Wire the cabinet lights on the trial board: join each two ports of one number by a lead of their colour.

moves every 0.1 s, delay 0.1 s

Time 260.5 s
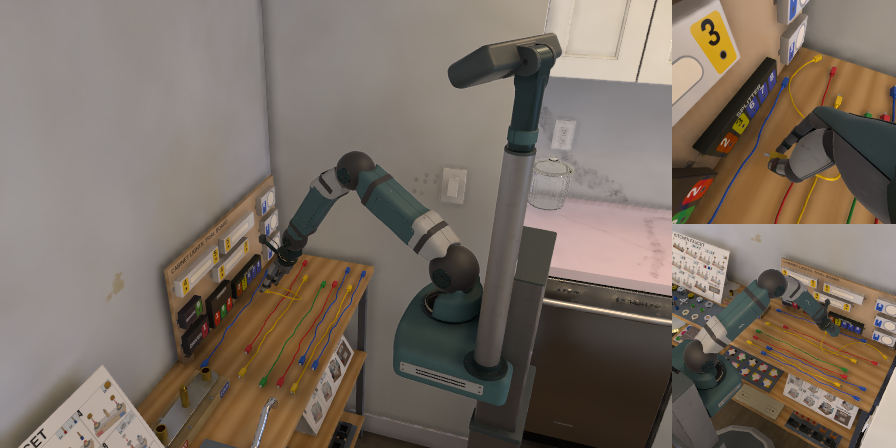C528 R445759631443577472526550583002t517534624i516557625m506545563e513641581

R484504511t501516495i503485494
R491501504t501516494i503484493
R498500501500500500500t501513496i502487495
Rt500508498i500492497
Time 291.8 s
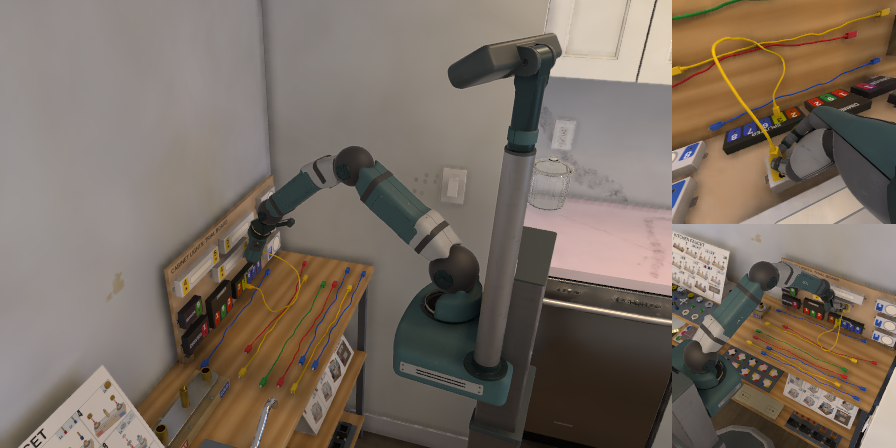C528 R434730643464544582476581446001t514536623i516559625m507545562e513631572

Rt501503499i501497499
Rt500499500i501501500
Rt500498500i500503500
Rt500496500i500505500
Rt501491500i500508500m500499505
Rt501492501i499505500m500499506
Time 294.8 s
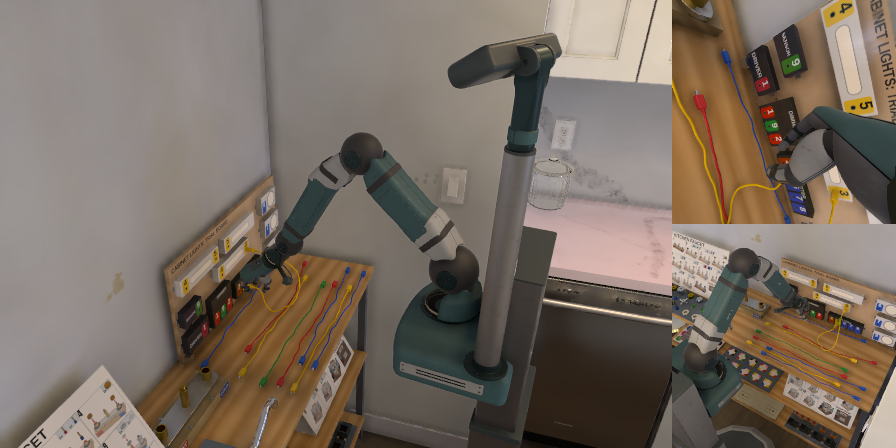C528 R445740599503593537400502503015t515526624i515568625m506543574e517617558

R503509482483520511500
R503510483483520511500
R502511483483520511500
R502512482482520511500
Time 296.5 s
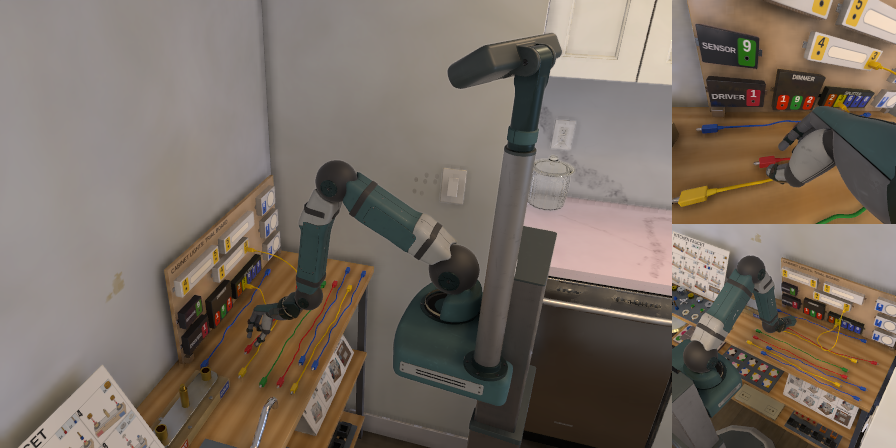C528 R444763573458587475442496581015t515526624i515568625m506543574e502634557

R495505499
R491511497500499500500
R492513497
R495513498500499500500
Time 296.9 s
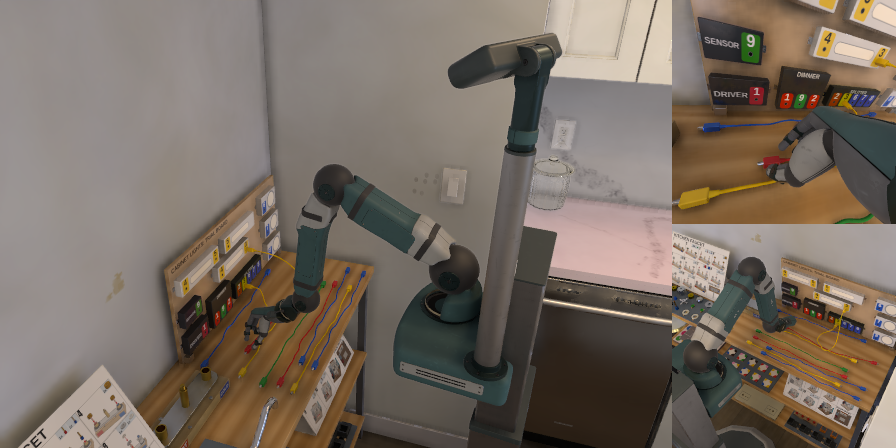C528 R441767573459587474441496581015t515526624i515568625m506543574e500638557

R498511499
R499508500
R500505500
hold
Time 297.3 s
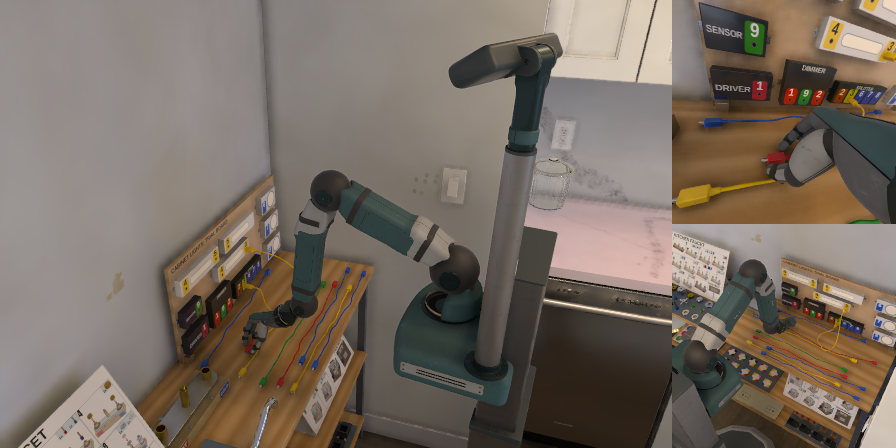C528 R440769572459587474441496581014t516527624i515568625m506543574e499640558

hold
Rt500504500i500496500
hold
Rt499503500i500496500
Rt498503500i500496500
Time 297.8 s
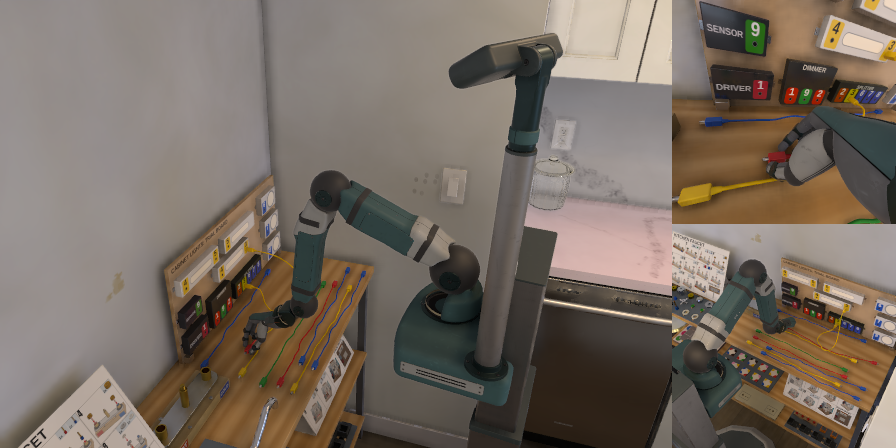C528 R440770572459587474441496580010t517529624i515565625m506543574e499640557

Rt498503500i500496500
Ri500496500
Rt498503500i500495500
Rt498501500i500499500
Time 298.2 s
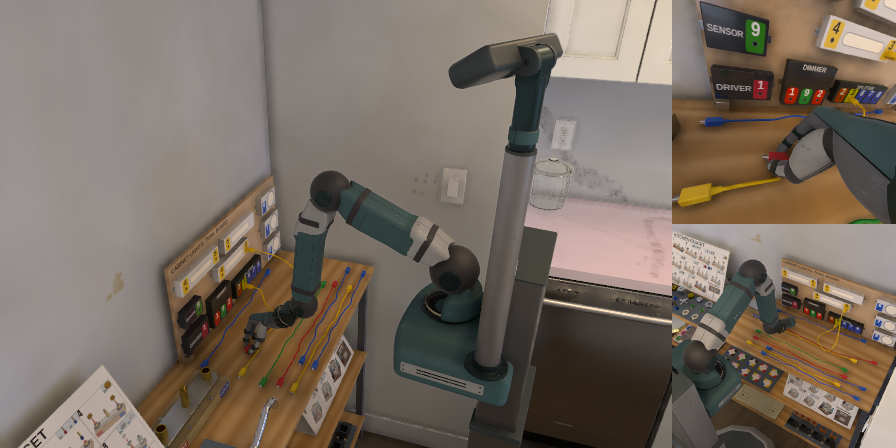C528 R440770572459587474441496580005t517532624i515560626m506543574e499641557

Rt498505499i501494498
Rt499511496i502488495m500500497
Rt500517494i503483493
Ri502486494m500500497
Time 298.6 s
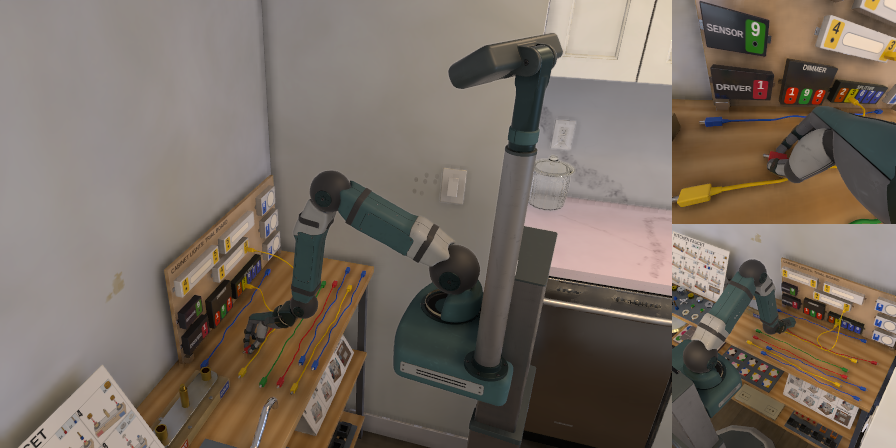C528 R440770572459587474441496580003t518533624i516557625m506544573e499641557

Rt499516495m500500497
Rm500500497
R500498501m500500497
R500489501m500500497
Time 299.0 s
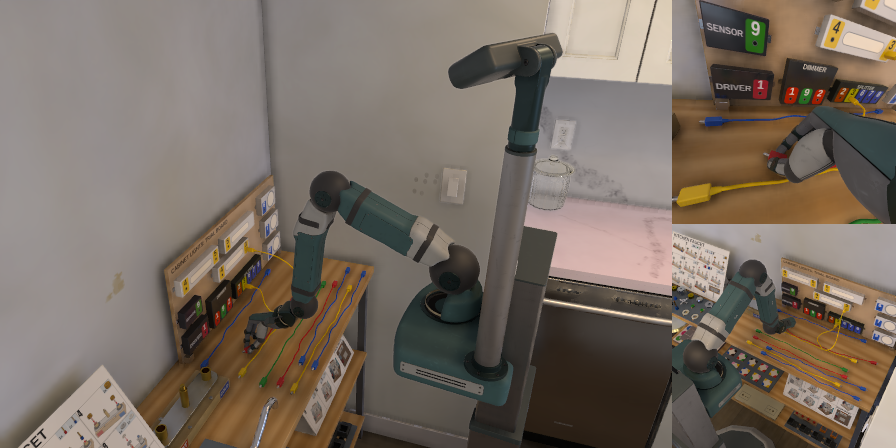C528 R440770572459587474441496580001t518534624i516557624m507544569e499641557

R500479505498503500500t499513496i502488496m500500497
R501473511494507499500t498507498i501493498m500500497
R501475518490512497500t499505499i501495499m500500497
R500479524486517497500
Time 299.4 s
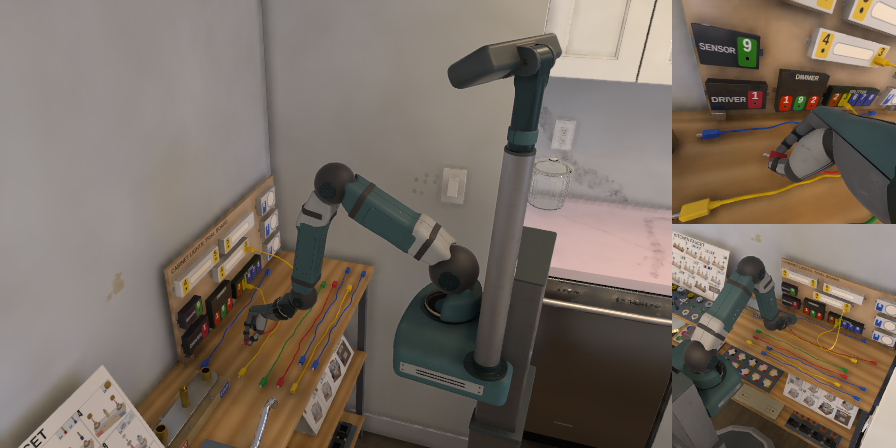C528 R440762574458586473445499583002t517534624i516558625m507544565e502634557

R500483527484520497500m500501498
R501486529484521496500t500508498i501493498
R501492529484521496500
R500498529485521497500
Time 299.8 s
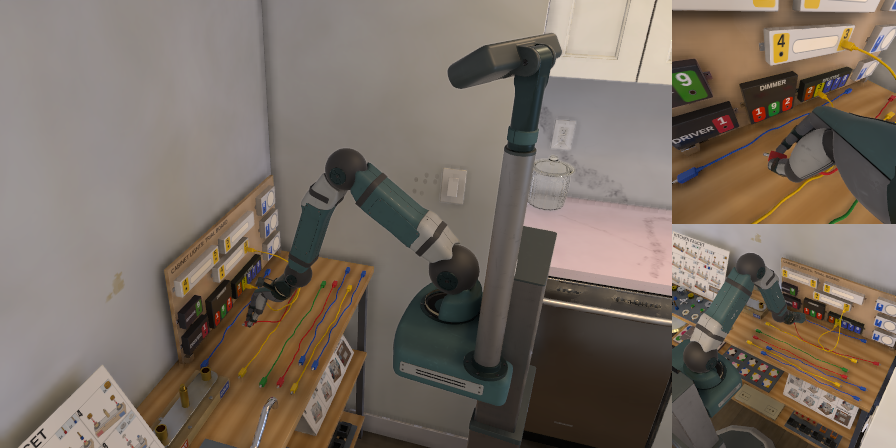C528 R440754585453581466470522593003t517534624i516558625m507545563e509627560

R499504529486522497500t500508497i501491497
R498508529486522496500
R496512529486522496500t500510497i502490497
R493515529487521496500t500512496i502488496
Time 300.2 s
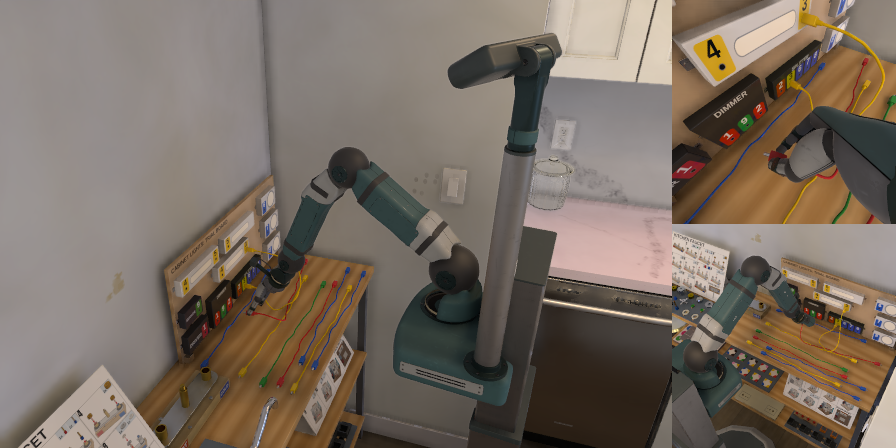C528 R440755596445575465502544590002t517534624i516558625m507545563e510629565

R489515527489519497500t501514495i502487495
R484513524492514497500t501515495i502485494
R483509518495508498500t501517494i503483493
R484505511
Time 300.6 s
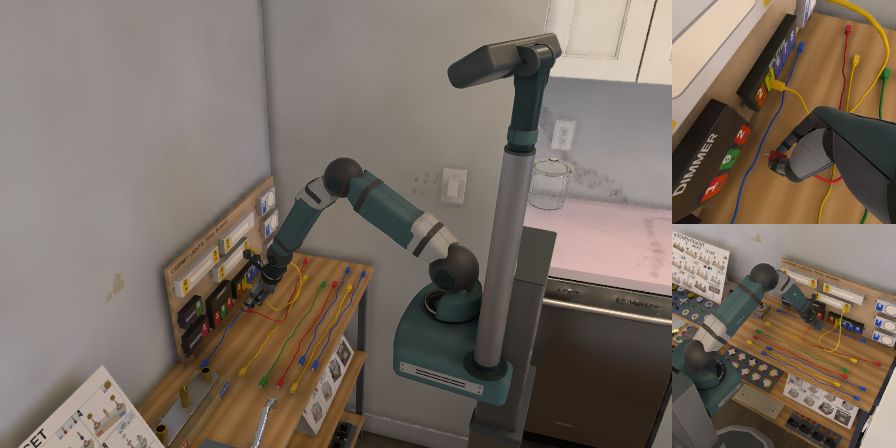C528 R433762609439572468529558576001t517535624i516557625m507545563e506641571

R488502506i503484494
Rt501514495i502486495
Rt500509498i501492498
Rt500507498i501493498
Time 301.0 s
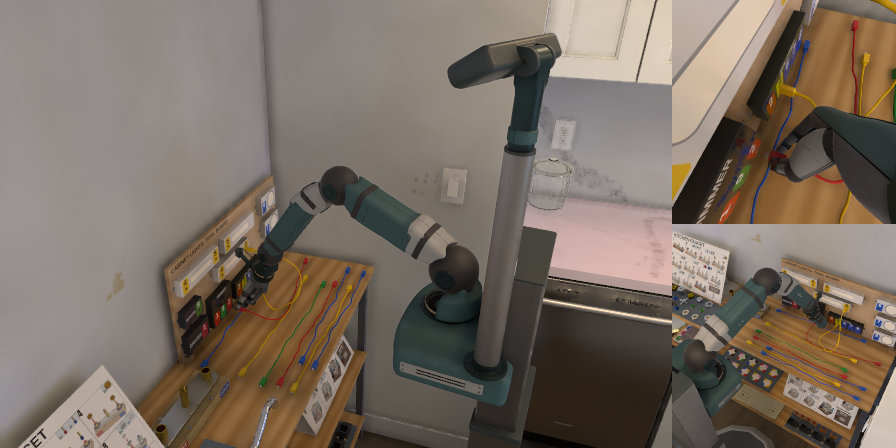C528 R429763611439572469530558575001t517535624i516557625m507545563e505643571

hold
hold
R497501501499505502500
R495501502498509504500
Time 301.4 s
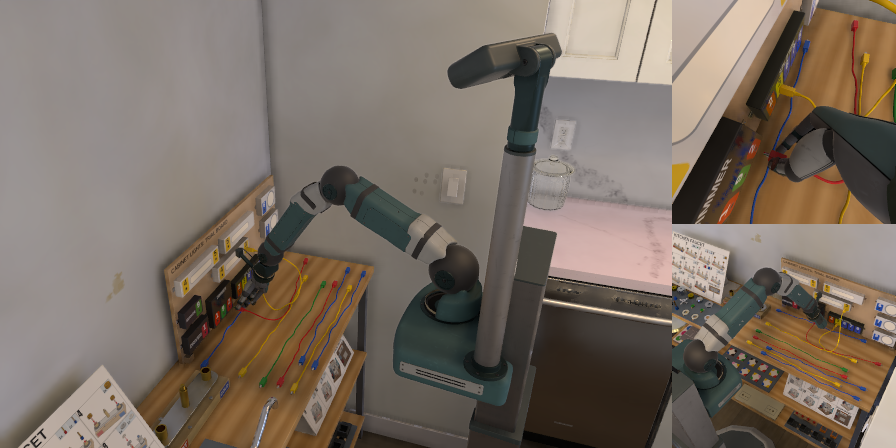C528 R429763611438572469530559575002t517535624i516558626m507545562e505643571

R495501501499506503500
R496500501499502501500
R497500501
R498500501
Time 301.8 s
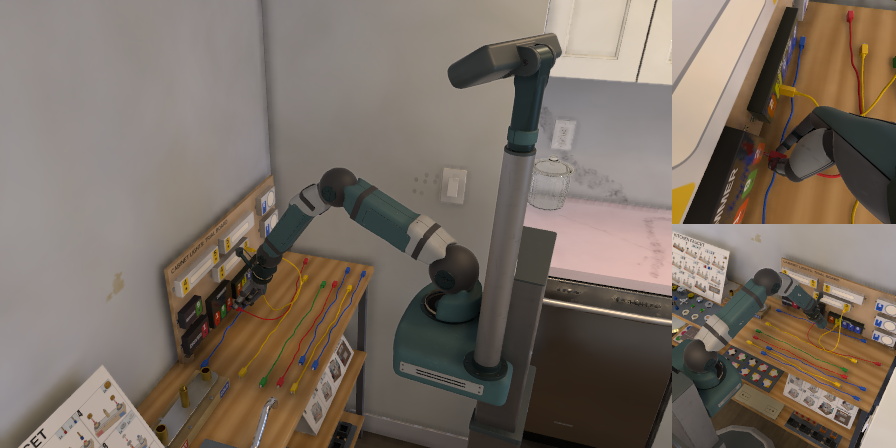C528 R427763612433569473534561571002t517535624i516558626m507545562e504645571

R498500501
R497500501
R496499501
R495498501
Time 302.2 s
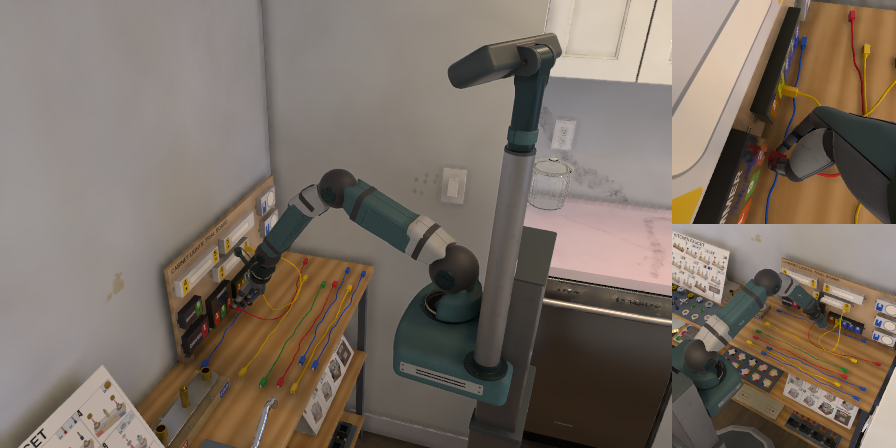C528 R426763612433569473534561571002t517535624i516558626m507545562e504645571

R494498501
R494498501t503508498i502490497
R496499501t504510497i502489496
Rt504512496i502487495
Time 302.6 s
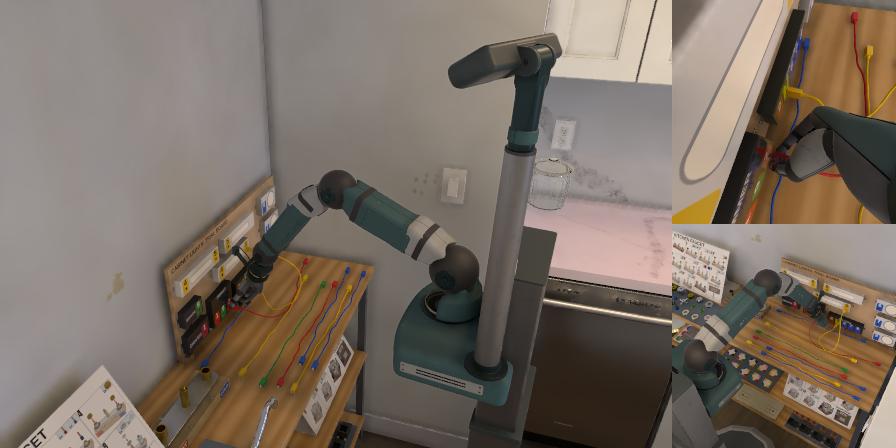C528 R424762613433569472534561571002t516535624i516558626m507545562e503646571

Rt503514495i502485494
Rt503516495i503484494
Rt503516494i503483493
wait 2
R497500501t504524490i505476489
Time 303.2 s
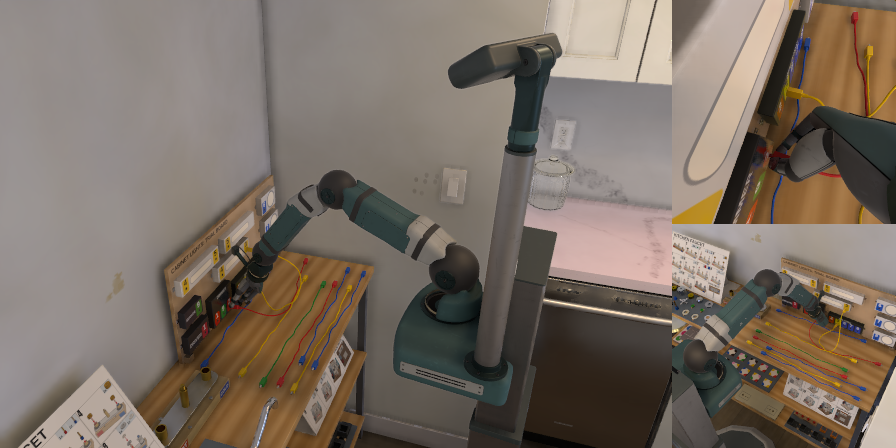C528 R424762613433569472534561571001t516535624i516558625m507545562e503646571

R496501501t504526488i505474487
R494500501t505527488i506473487
R492499501
R490499501
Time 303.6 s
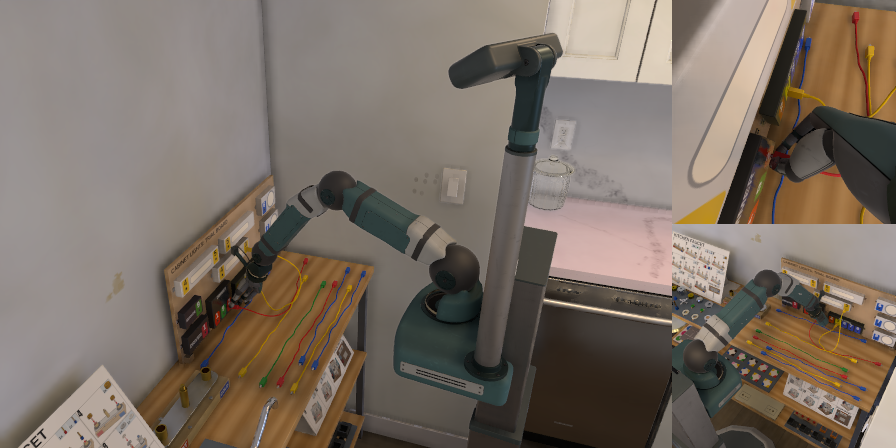C528 R424762613433569472534561571000t516536623i516558625m507545562e503647571

R490499501500500501500
hold
hold
R496500501t509525489
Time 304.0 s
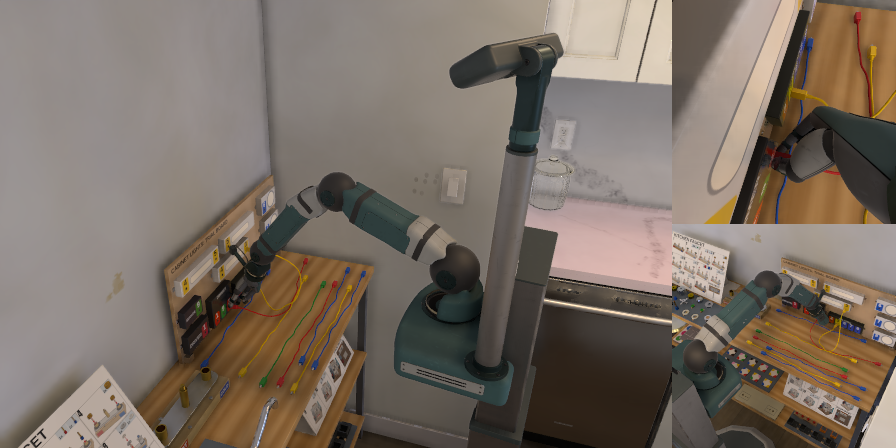C528 R423762613433569472534562571000t513537623i516558626m507545562e503648571

R499501501
R499501501
R499501501
hold
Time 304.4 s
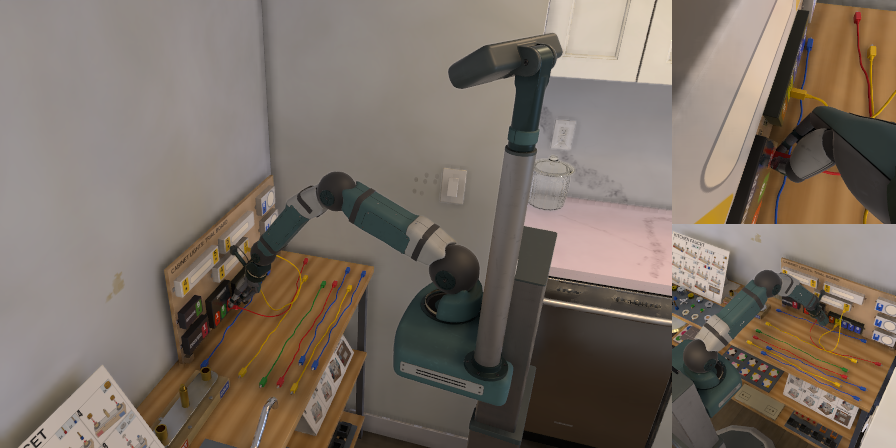C528 R423762613433569472534561571000t515537623i516558625m507545562e503647571

R498501500500500500500
hold
hold
R499500500t505513495i503485494
Rt499500500i500499500
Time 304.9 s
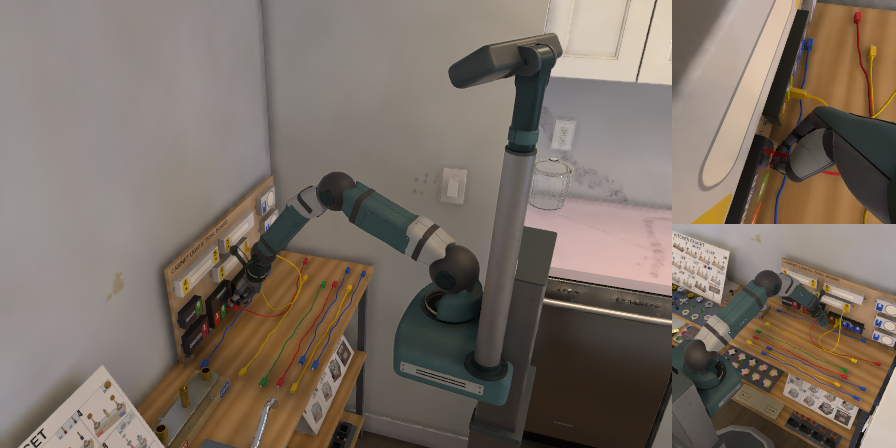C528 R423762613433569472534561571000t515537623i516558625m507545562e503647571

R500500501t500498500i500502500
R501499501t500496500i499504500
R507495502500501500500t500491500i499509499m500500502
R514489503t501490501m500497504
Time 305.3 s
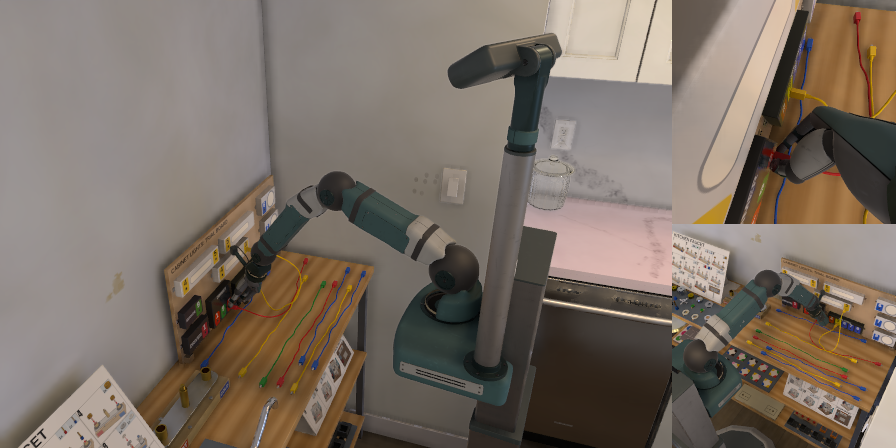C528 R423762613433569473534561571005t515533623i515562626m507545563e503646571

R523482506502499500500t501494501i500505500m500500505
R529476509504495499500i500501500m500500504
R534471512508489499500m500500503
R538468514511484498500m500500502
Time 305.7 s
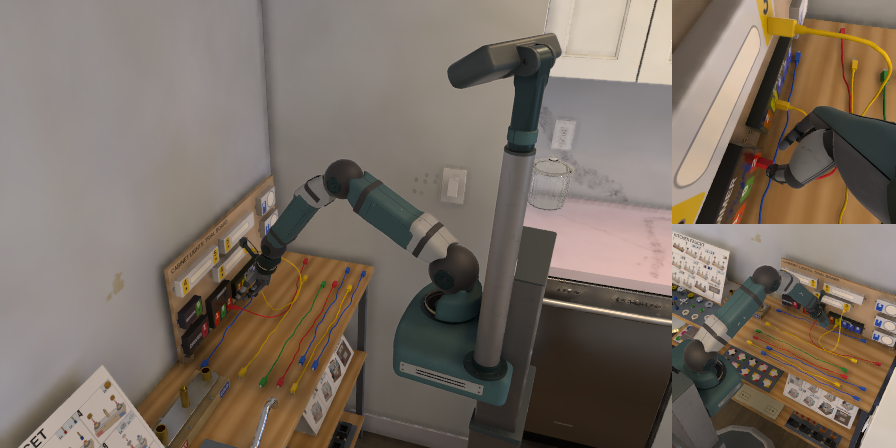C528 R434754616435571473531558576016t515525624i515568625m507544568e511633572

R537467514513482497500m499500502
R536468515514480496500m499500502
R534472516515480495500m500500502
R532474518515480494500m500500502
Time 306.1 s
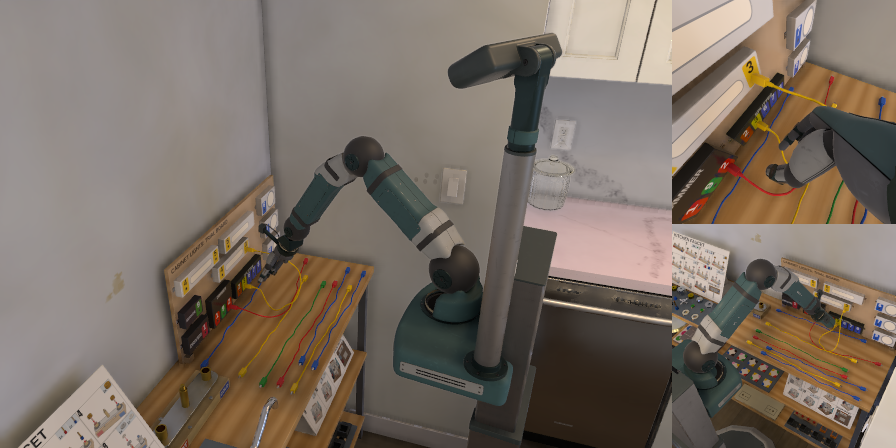C528 R449741621445578472513542590016t515525624i515568625m506543570e520623571

R529478521516480493500m500500502
R527482524516480492500m500500502
R524488528516481492500m500500502
R520494533517481491500m500500502
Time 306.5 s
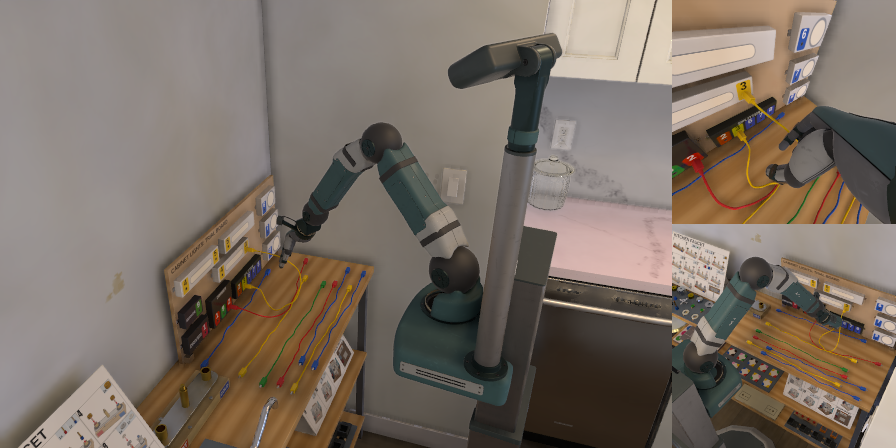C528 R462732630461589477488520597015t515525624i515568625m506543572e530615571

R516501536517481490500
R512506536517481490500
R508509535517482490500
R506512535516482489500
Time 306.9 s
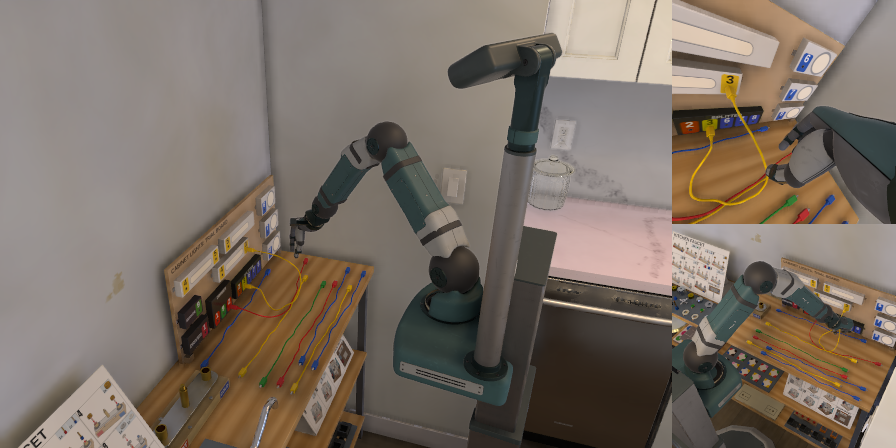C528 R470732645480598492462499593015t515525624i515568625m506543574e533617576

R505514535517482488500
R504516534517482488500
R503517533517482488500
R503518534517483487500
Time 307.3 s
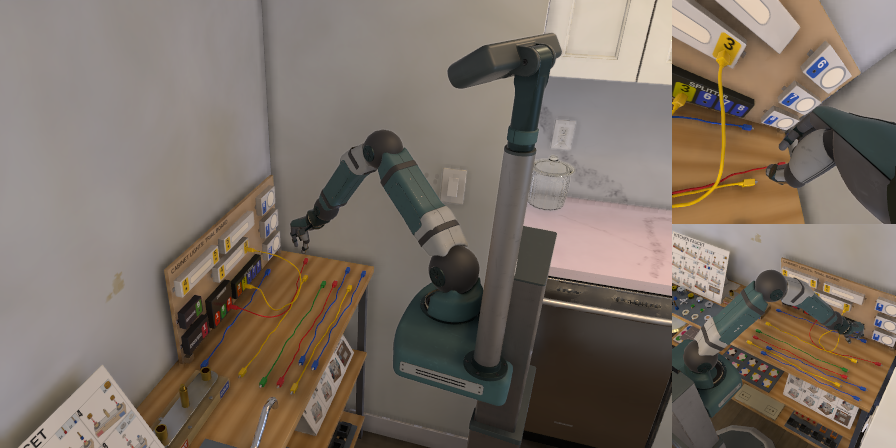C528 R473738660497599513437488577015t515525624i515568625m506543574e531625584

R503520535516484487500
R502522535516484487500
R503525536516485486500
R503527535516486487500
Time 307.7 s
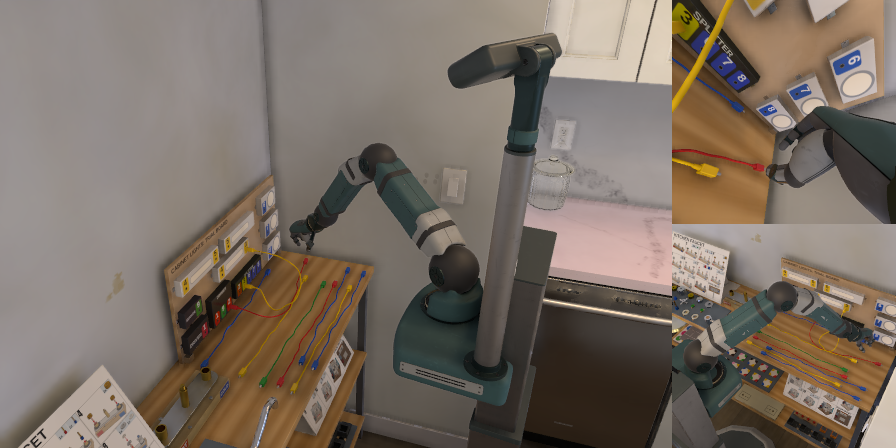C528 R475748678512591540416488553015t515525624i515568625m506543574e529641594

R503528531514488488500
R503528525511491490500
R503525517508494494500
R502520509504497497500
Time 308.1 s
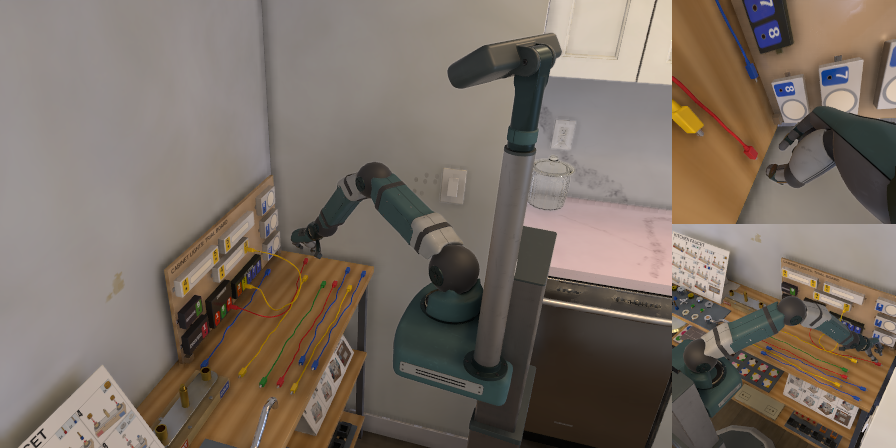C528 R477758691519581556408495538015t515525624i515568625m506543574e528653599

R501511503502499499500
hold
hold
hold
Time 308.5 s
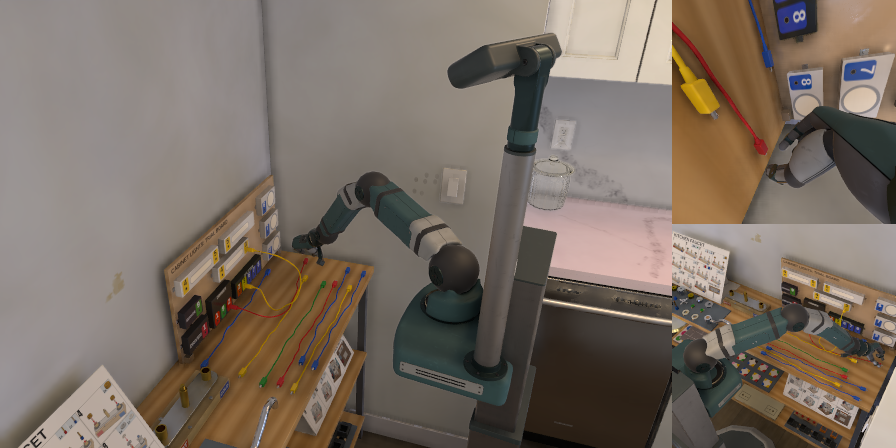C528 R478763693519578560407496535015t515525624i515568625m506543574e528659600

hold
R497505496500499500500t500503500i500498500
R495511493t501512497i502489497m500501498
R495514493500499500500t500505499i501495499m500501500
R496513495500499500500t501513497i502488497m500500498
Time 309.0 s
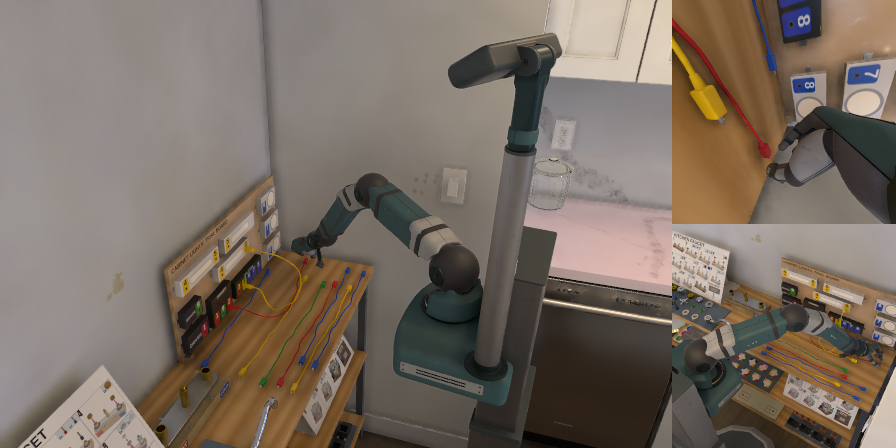C528 R477766691519578560406496534006t516532623i516562624m506544573e527661600

R498511497t499499501i499502501m500500501
R499508499t500504499i500497499m500500499
Rt500492502i498507502m500500502
R500502500t500492502i498507502
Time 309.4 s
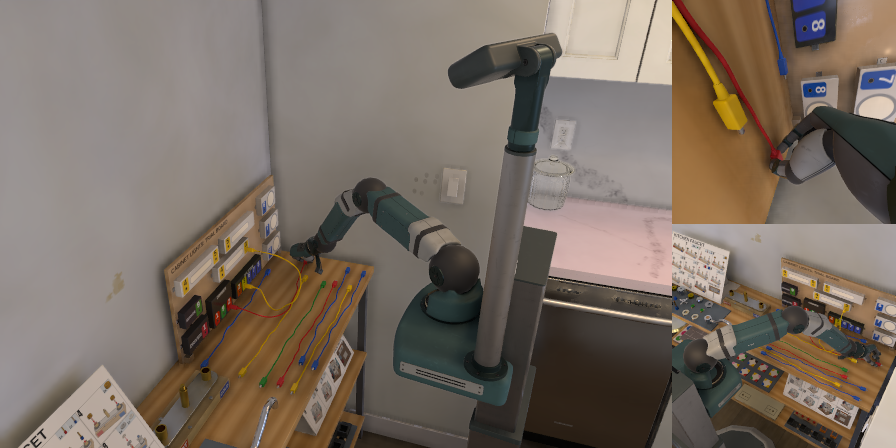C528 R476770690518578560406496534003t514534623i516560624m506544573e526664600

Rt501490502
Ri500501500
Rt502502501i501494500
R501503499t502505501
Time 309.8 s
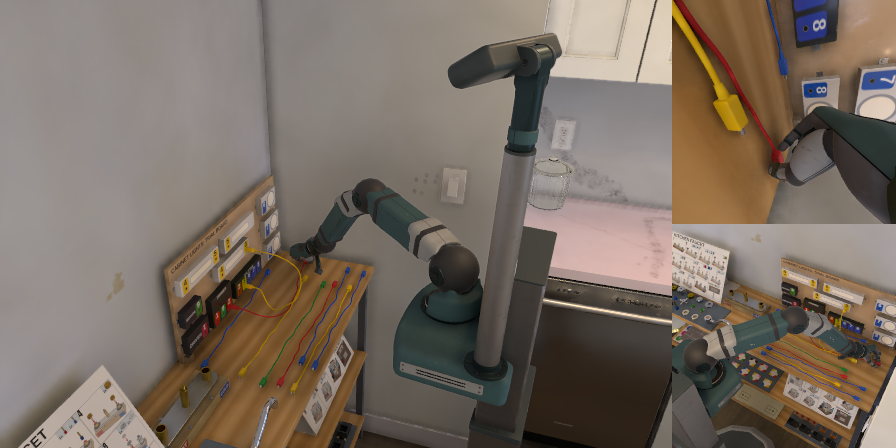C528 R475770690518578561406496534012t513528624i515566626m506544575e526664600

Rt502506500i500494500
R500504500t502507500i500494500
R499502500t503508500i501493500
R500494500i501493499
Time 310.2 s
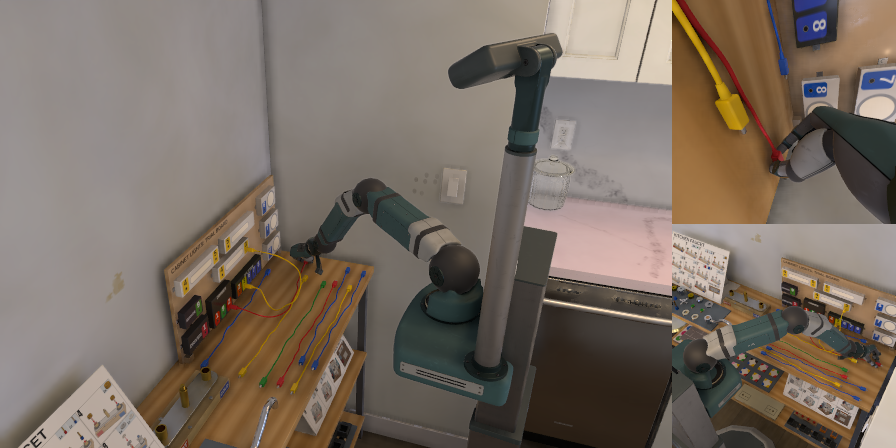C528 R476770690518577561406495534003t513533625i515560626m506544575e526664600

R502484498t502505498
R507473489501498497500t501512495i502488495m500500497
R512468477502494493500i502488495
R517470465503491489500i502489496m500500497
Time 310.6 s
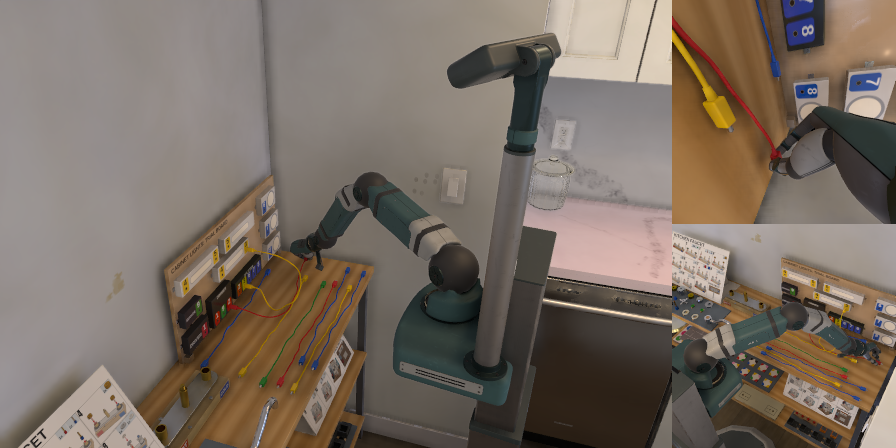C528 R478762687519576562405498531001t514535625i516558626m506544573e527651598

R520474456503488487500t502513496i502488496m500500497
R518478451503486485500t502514495i502486495m500500497
R515482450504484484500t502516495i503484494m500500497
R511485450504482484500t502518494i503482493m500500497
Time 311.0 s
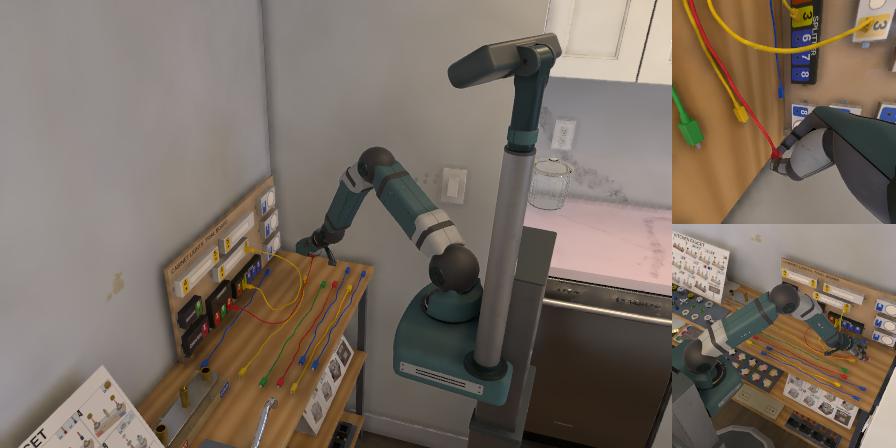C528 R484751668521569569402516513000t514535624i516558626m507544569e529632589

R507486451504481484500t502519493i503480492m500500497
R502487452504480485500m500500497
R496489453504479486500m500500497
R491491456505478486500m500500497
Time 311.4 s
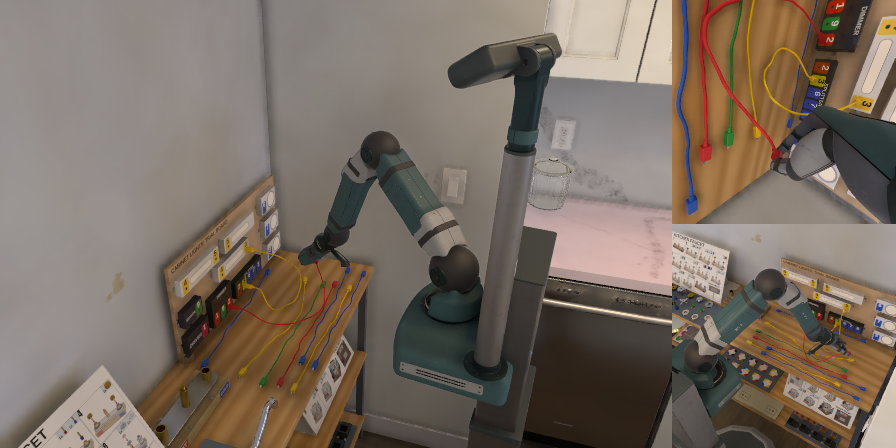C528 R486745650515561577407535491000t513536624i516558626m507544566e530623581

R486493459505478487500
R480497462505477488500
R474500465505477488500
R468505470505477488500
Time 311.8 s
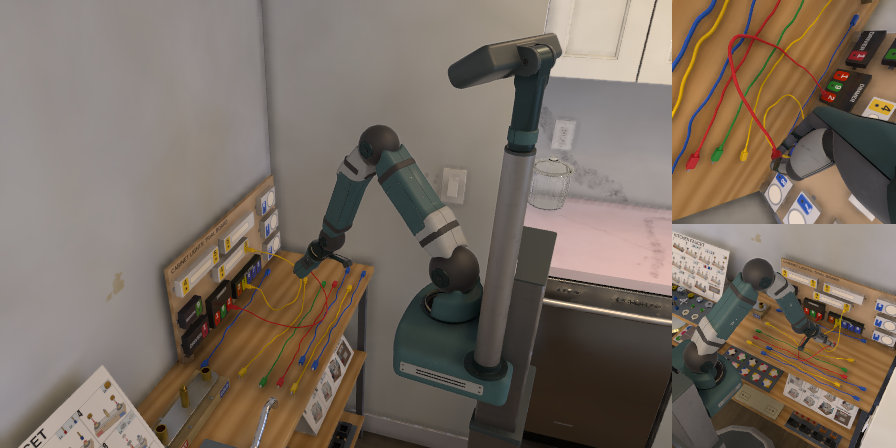C528 R479742632500554584423554465000t513536624i516558626m507544563e527617572

R464509475505477489500
R460516481505478490500
R458521487506479490500
R456527494506480491500
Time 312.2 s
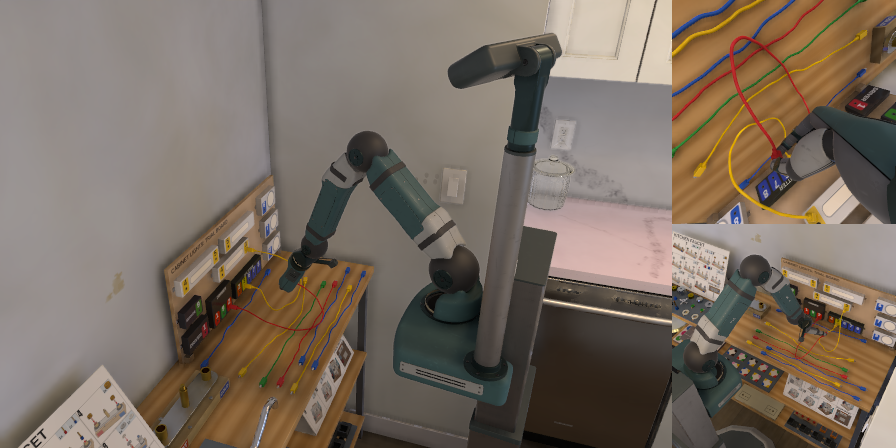C528 R463746622479549585449568448000t513536624i516558626m507544563e519621568

R456529500505482492500
R459525505504486493500
R465518507503491496500
R473510506501495498500
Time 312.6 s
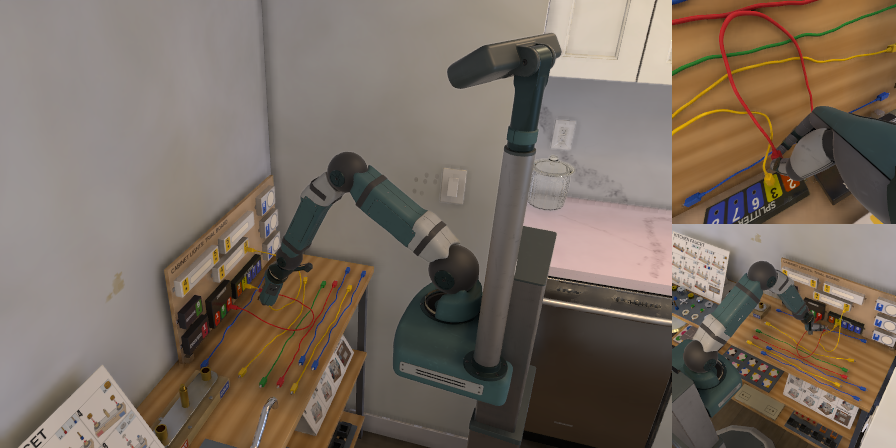C528 R443758623463547580475578443000t513536624i516558626m507544563e507638570

R481504504
R490501502t502516495i503483494m500501499
Rt502510497i502488496
Rt502509498i502490497
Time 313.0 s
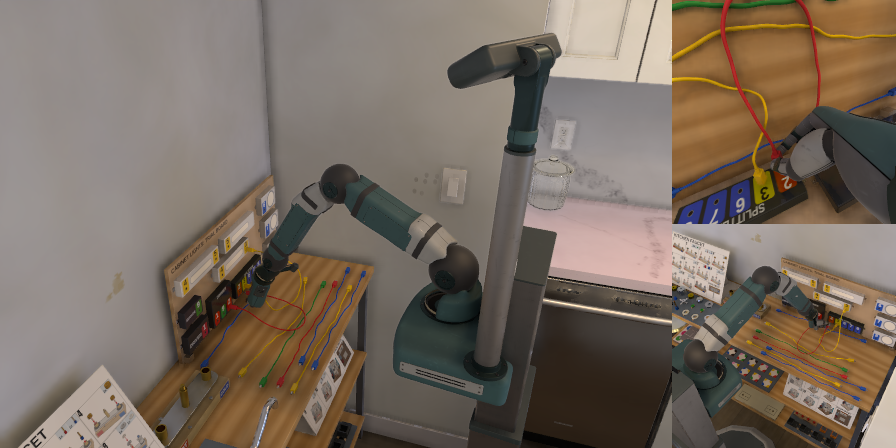C528 R436761625461547579477579442001t513535624i516558626m507545563e505642570

hold
hold
hold
R495500501500500501500
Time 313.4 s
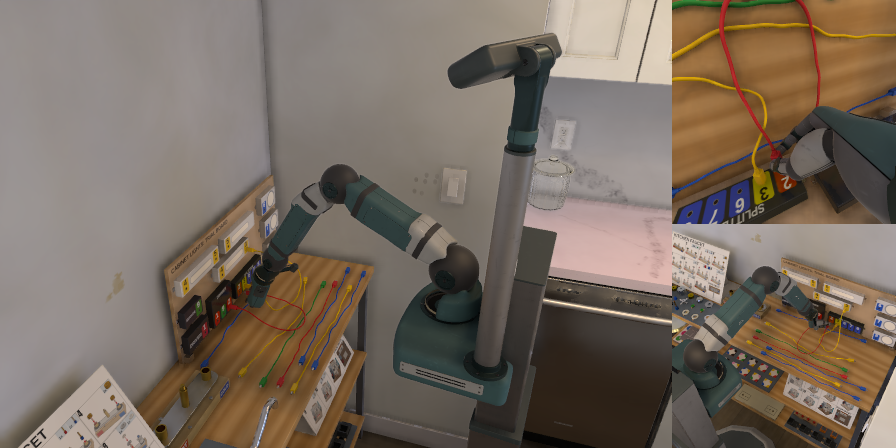C528 R436760625461547579477579443002t514535625i516558626m507545562e505642570

R492500501500501502500
R493501501
R496500501
R497500501
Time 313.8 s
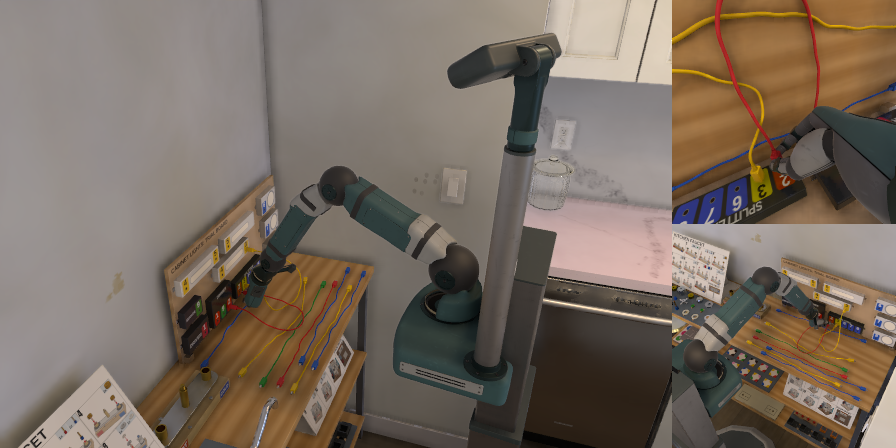C528 R433761626461546580475578443002t514535625i516558626m507545562e504643570

R498500500
R498500500
R497500501
R496500502
